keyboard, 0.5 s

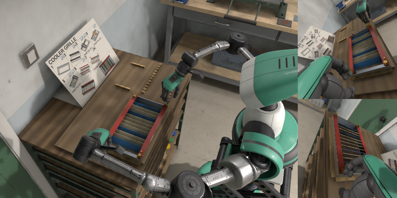R 122 988 871, 0 100 0, -83 0 -56, 32, tips 15 23 125, 23 69 125, 6 70 125, -10 40 66, -22 39 60. L -155 877 514, 2 100 5, -9 5 -99, 22, tips 15 -28 124, 24 -66 125, 6 -65 125, -10 -40 66, -22 -39 59. Base. Camera 1080, 1 75 66, 100 -1 0

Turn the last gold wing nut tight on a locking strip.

R> a10 f12 s36 q9 index 0 2 0
